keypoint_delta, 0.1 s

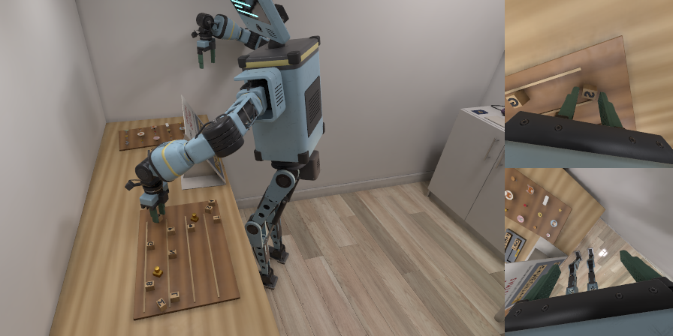R -229 493 1729, 0 100 0, 40 0 92, 110. L -328 813 886, 1 100 0, 29 0 96, 36. Base. Camera 849, 1 56 83, 100 -2 0

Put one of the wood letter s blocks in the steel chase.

R500500500 L500504500 B500500500
